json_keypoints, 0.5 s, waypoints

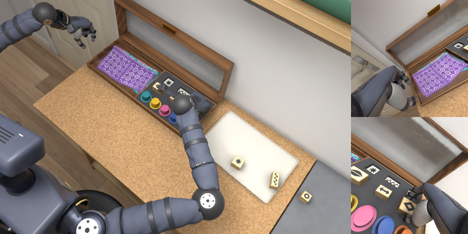R 624 -199 52, 1 9 -100, 100 -8 1, 31, tips 15 23 124, 23 69 126, 6 69 125, -10 43 56, -22 42 51. L 588 274 168, -1 -9 -100, -100 9 0, 19, tips 15 -23 124, 15 -70 126, 6 -43 74, -10 -41 66, -21 -39 60. Base. Camera 55 -492 1081, 43 27 -86, 57 -82 2
{"right": {"points": [622.8, -209.8, 171.1, 599.0, -196.9, 51.4, 649.6, -201.1, 51.7], "thumb": [14.9, 23.3, 124.3], "index": [23.4, 68.8, 125.7], "middle": [6.2, 69.4, 124.6], "ring": [-10.0, 43.1, 56.2], "little": [-21.8, 41.8, 50.6]}, "left": {"points": [589.1, 283.9, 287.1, 569.1, 275.2, 167.5, 607.7, 271.8, 167.6], "thumb": [14.7, -22.9, 124.4], "index": [15.0, -70.3, 125.6], "middle": [6.2, -43.2, 74.2], "ring": [-10.2, -40.6, 66.0], "little": [-21.1, -39.4, 59.5]}, "base": [0.0, 0.0, 0.000]}

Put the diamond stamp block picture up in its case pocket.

{"right": {"points": [623.1, -209.7, 170.6, 591.6, -196.2, 50.9, 657.5, -201.6, 51.2], "thumb": [14.7, 17.0, 124.4], "index": [23.7, 77.7, 125.4], "middle": [6.3, 77.0, 124.7], "ring": [-10.0, 41.1, 59.2], "little": [-21.8, 40.8, 53.1]}, "left": {"points": [589.3, 283.9, 287.1, 569.5, 275.2, 167.5, 607.7, 271.8, 167.6], "thumb": [14.6, -23.6, 124.5], "index": [14.8, -70.1, 125.6], "middle": [6.1, -43.3, 74.0], "ring": [-10.3, -40.6, 66.2], "little": [-21.4, -39.1, 59.3]}, "base": [0.1, 0.0, 0.000]}
